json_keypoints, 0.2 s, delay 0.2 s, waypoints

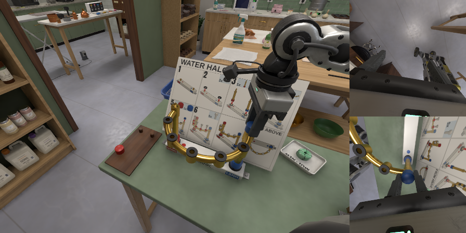R 305 -324 1059, 0 0 -100, 85 -53 0, 31. L 342 455 1150, 0 0 -100, 0 -100 0, 110. Base. Head -23 41. Camera 117 -32 1345, 69 -29 -66, -39 -92 0
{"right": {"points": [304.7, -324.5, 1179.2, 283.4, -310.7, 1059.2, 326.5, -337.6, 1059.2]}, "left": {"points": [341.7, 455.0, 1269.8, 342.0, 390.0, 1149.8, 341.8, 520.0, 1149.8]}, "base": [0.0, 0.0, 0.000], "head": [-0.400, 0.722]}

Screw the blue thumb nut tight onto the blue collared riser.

{"right": {"points": [305.5, -325.2, 1180.0, 279.4, -308.7, 1060.0, 332.0, -341.2, 1060.0]}, "left": {"points": [341.7, 455.0, 1269.8, 341.9, 390.1, 1149.8, 341.8, 520.1, 1149.9]}, "base": [-0.1, 0.0, -0.001], "head": [-0.398, 0.722]}
